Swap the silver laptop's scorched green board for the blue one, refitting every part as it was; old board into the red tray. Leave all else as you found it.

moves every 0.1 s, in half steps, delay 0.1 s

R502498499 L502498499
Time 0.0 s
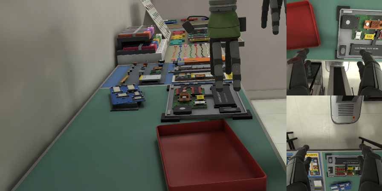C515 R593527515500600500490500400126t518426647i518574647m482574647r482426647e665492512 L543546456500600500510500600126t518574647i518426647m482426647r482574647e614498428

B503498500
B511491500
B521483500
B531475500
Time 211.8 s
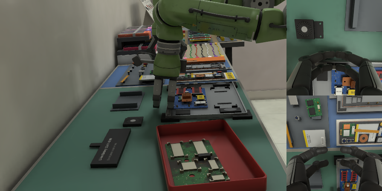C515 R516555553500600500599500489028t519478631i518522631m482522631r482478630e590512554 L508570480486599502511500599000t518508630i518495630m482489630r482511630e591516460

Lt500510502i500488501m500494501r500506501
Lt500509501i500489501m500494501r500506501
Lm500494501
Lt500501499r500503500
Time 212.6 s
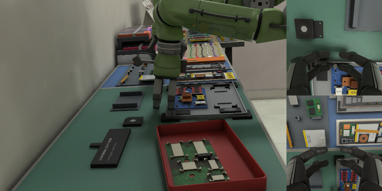C515 R516555553500600500599500489028t519478631i518522631m482522631r482478630e590512554 L508570480486599501511500599020t518518630i518482630m482483630r482518631e591516460

L502490499
L502480499
L500474500m500500501
L500474500m500502500
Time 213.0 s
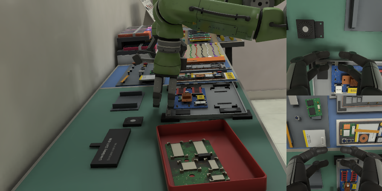C515 R515555553500600500599500489028t519478631i518522631m482522631r482478630e590512554 L508568480486599501511500599020t518517630i518482630m482480631r482517631e591516460

L503482501
L502492499
hold
hold
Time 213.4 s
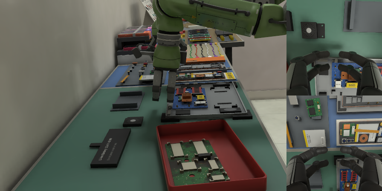C515 R516555553500600500599500489028t519478631i518522631m482522631r482478630e590512554 L508565480486599501511500599020t518517630i518482630m482482631r482517631e591515460

L503500501499498503500t500499500i500502500m500502500r500499500
L504498500501498506500t500498499i500503499m500504498r500497499
L506498498501496513500t500499500i500501500m500501500r500499500
L506498498501494522500
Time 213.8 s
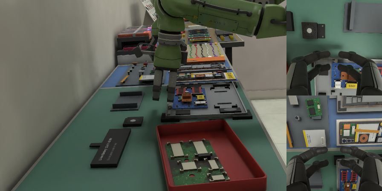C515 R515555553500600500599500489028t519478631i518522631m482522631r482478630e590512554 L508565480483598501510500600016t518516630i518484630m482484630r482516630e592515460

L507500497500494526500
L509498496502492530500
L509498496503492532500
L509498496501492532500
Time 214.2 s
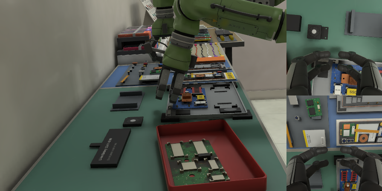C515 R516555553500600500599500489028t519478631i518522631m482522631r482478630e590512554 L509564479463593501504501600017t518516630i518484630m482484631r482516630e602519458

L507500497501492528500
L506500499501494523500
L504498498501496517500
L504498498500498511500
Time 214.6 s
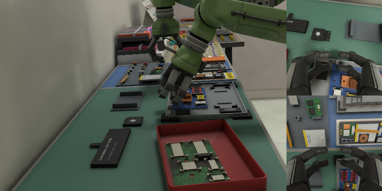C515 R516555553500600500599500489028t519478631i518522631m482522631r482478630e590512554 L509564479446584499499500600017t518516630i518484630m482483631r482516630e614521454

hold
hold
hold
L502504499501498497500
L500508500500498496500
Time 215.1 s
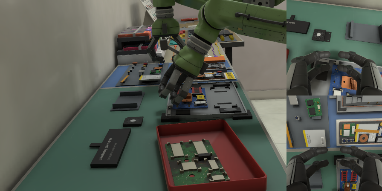C515 R515555553500600500599500489028t519478631i518522631m482522631r482478630e590512554 L509564478444583499498500600017t518516630i518484630m482483631r482516630e616522453

L500512500500498496500
L500512500500498496500
L500514500
L502512499
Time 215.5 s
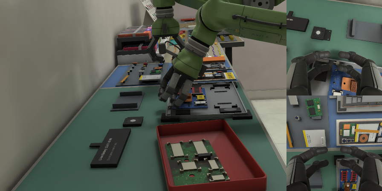C515 R515555553500600500599500489028t519478631i518522631m482522631r482478630e590512554 L509566478447585498497500600017t518516630i518484630m482483631r482516630e615522454

hold
hold
Lr500501501
L500500500
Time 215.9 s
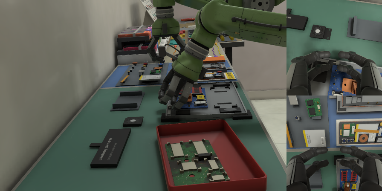C515 R516555553500600500599500489028t519478631i518522631m482522631r482478630e590512554 L509568478447585498497500600017t518516630i518484630m482483631r482516630e615522454

Lt500498500i500502500m500503500r500498501
Lt500495500i500505500m500505500r500496501
Lm500505500r500496501
Lt500496500i500505500m500505499r500496500
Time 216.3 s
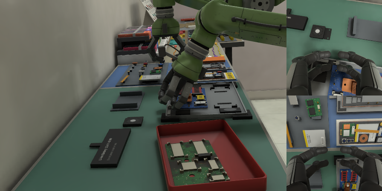C515 R516555553500600500599500489028t519478631i518522631m482522631r482478630e590512554 L509568478447585498497500600013t518514630i518485630m482486631r482514630e614522454

Lt500497500i500505500m500505499r500495500
Lt500497500i500505500m500505500
Lt500496500i500505500m500505500r500496501
Lt500496500i500505500m500504500r500496501
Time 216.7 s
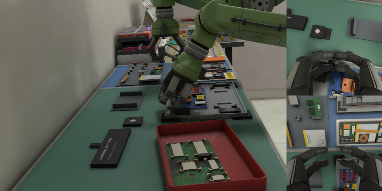C515 R515555553500600500599500489028t519478631i518522631m482522631r482478630e590512554 L509568478447585498497500600002t518509631i518491630m482492630r482508630e614522454

Lt500496500m500503500
Lt500499499i500504498m500504498r500497498
Lt500498498i500504497m500505497r500496497
Li500505497r500496498
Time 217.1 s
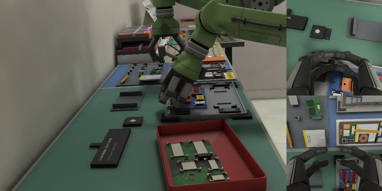C515 R516555553500600500599500489028t519478631i518522631m482522631r482478630e590512554 L509568478447585498497500600000t518507631i518494631m482493631r482506631e614522454

L502496499i500504498m500505498
L503490501
L503484501
L502480499
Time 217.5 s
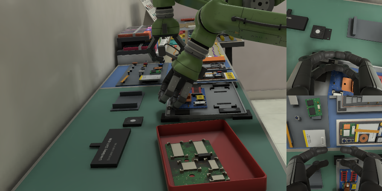C515 R515555553500600500599500489028t519478631i518522631m482522631r482478630e590512554 L509567478447585498497500600000t518507631i518494631m482494631r482506631e614522454

L500478500m500504498
L500480500i500503498
L503482501r500497498
Lm500503498
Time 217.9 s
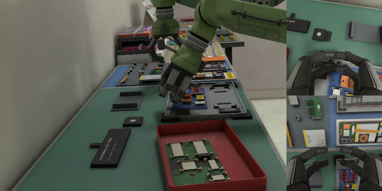C515 R516555553500600500599500489028t519478631i518522631m482522631r482478630e590512554 L509563478447585498497500600000t518507631i518494631m482494631r482506631e614521454

L502496499t500499499
hold
hold
L501498502501498497500
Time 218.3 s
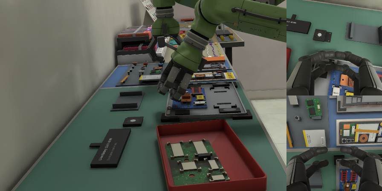C515 R516555553500600500599500489028t519478631i518522631m482522631r482478630e590512554 L509562478447585498497500600000t518507630i518494630m482494631r482506631e614521454

L501498502503492497500t500501499i500500499m500500498r500500498
L503498503506484493500t500505500i500494500m500494499r500506499
L504500505509478490500t500508500i500491500m500491500r500509500
L502498506512474486500i500492501
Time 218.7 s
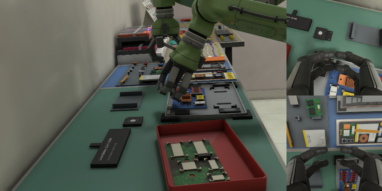C515 R516555553500600500599500489028t519478631i518522631m482522631r482478630e590512554 L509562479451587497488497599003t518510630i518492630m482491630r482509630e612521454

L502498504513470484500
L503498503513468484500t500501500
L504500505513470484500t500499500i500499500
L504500505513470484500r500499500
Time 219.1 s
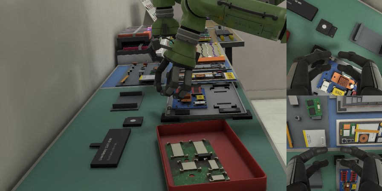C515 R515555553500600500599500489028t519478631i518522631m482522631r482478630e590512554 L510562480462592495466491594014t518516630i518486631m482485631r482515630e606520457

L502498506514468483500m500501500
L502498506514468483500
L503498503513470484500i500501500
L503498503513470484500
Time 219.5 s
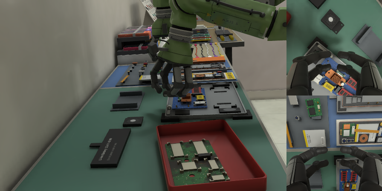C515 R516555553500600500599500489028t519478631i518522631m482522631r482478630e590512554 L511562481475597498444487582013t518514630i518485631m482486631r482515630e599519459

L504498505513468484500
L502498506513468484500
L503500503513470484500
L503500503513470484500
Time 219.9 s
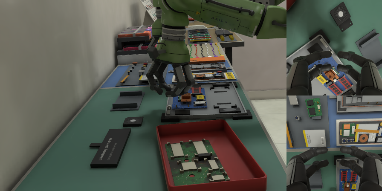C515 R516555553500600500599500489028t519478631i518522631m482522631r482478630e590512554 L511562482487599502425488565012t518514630i518486631m482486631r482515630e593517460

L503500503514468483500
L503500503514468483500
L503500501513470484500
L503500501511472484500
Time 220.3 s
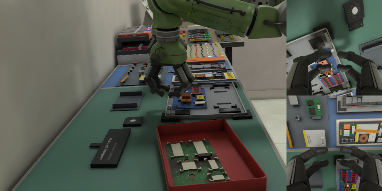C515 R515555553500600500599500489028t519478631i518522631m482522631r482478630e590512554 L512563483498599511410493544012t518514630i518486631m482486631r482515630e588516461

L503502501510474487500
L503504503509480490500
L503504503506488493500
L503512501
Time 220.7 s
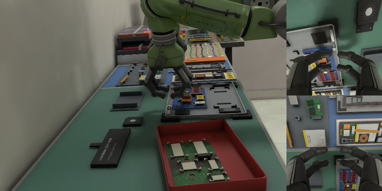C515 R515555553500600500599500489028t519478631i518522631m482522631r482478630e590512554 L512563484505598518404500528012t518514630i518486631m482486631r482515630e584516460

L503518501
L503512501
hold
L502500499
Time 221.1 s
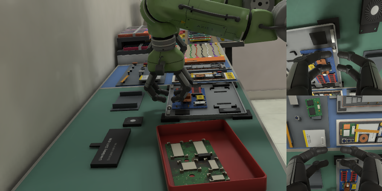C515 R516555553500600500599500489028t519478631i518522631m482522631r482478630e590512554 L513566484505598518404500527012t518514630i518486631m482486631r482515630e584517460

hold
L502500499
L503506501
L504514500
L504516498
L502514499
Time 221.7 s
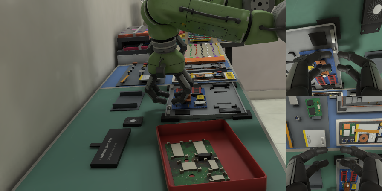C515 R516555553500600500599500489028t519478631i518522631m482522631r482478630e590512554 L513568484505598518404500527012t518514630i518486631m482486631r482515630e585518460

hold
hold
hold
L500500500
L500502500
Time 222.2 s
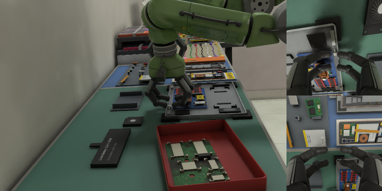C515 R515555553500600500599500489028t519478631i518522631m482522631r482478630e590512554 L513570484505598518404500527012t518514630i518486631m482486631r482515630e585519460

hold
hold
Lt500498501i500503500m500503500r500497500
Lt500496501i500505500m500505500r500495500
Li500505500m500505500
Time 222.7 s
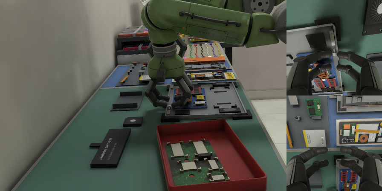C515 R516555553500600500599500489028t519478631i518522631m482522631r482478630e590512554 L513570484505598518404500527009t518513630i518487631m482487631r482513630e585519460

Lt500497501i500505500m500505500r500495500
Lt500502500i500501499m500505499r500495500
Lt500502500m500505500r500495500
Lt500500499i500503498m500501499r500499499
